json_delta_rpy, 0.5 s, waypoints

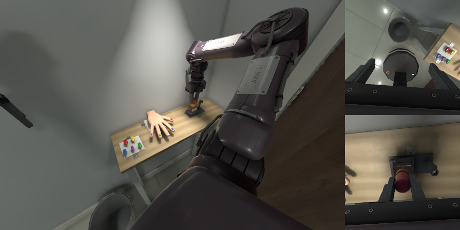R 314 -633 910, 0 0 -100, -42 -91 0, 29. L 513 19 1107, 0 0 -100, 0 -100 0, 110. Base. Head -57 41. Camera 101 -74 1311, 41 -62 -67, -83 -55 0

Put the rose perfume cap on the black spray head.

{"right": {"position": {"x": -0.3, "y": 0.4, "z": -15.3}, "rotation": {"roll": 0.0, "pitch": -0.1, "yaw": 0.0}, "grip": 0.00}, "left": {"position": {"x": -0.6, "y": 0.7, "z": 0.1}, "rotation": {"roll": -0.1, "pitch": -0.1, "yaw": 0.0}}, "base": {"forward": 0.0, "left": 0.1, "turn_left": 0.0}, "head": {"pan": 0.1, "tilt": -0.1}}
